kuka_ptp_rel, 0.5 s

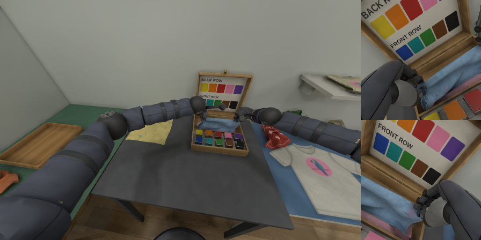R joints 86 54 -100 92 -134 36 -115, 675 -269 903, 24 15 -96, 97 0 24, 0, tips 15 47 121, 23 53 125, 5 55 125, -10 44 56, -22 42 51. L joints 79 8 -85 74 43 -63 71, 659 -81 914, 9 -17 -98, -99 11 -11, 0, tips 18 -48 121, 19 -60 127, 3 -46 121, -10 -43 56, -22 -42 51. Torso joints 653. Base. Head 5 42. Camera 134 7 1371, 74 7 -67, 9 -100 0

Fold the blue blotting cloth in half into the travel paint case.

R: PTP_REL {A1 -2.63, A2 -1.38, A3 0.97, A4 -2.74, A5 -4.38, A6 -2.73, A7 2.44}
L: PTP_REL {A1 -1.84, A2 -0.51, A3 -0.97, A4 -2.13, A5 -5.28, A6 4.07, A7 1.60}
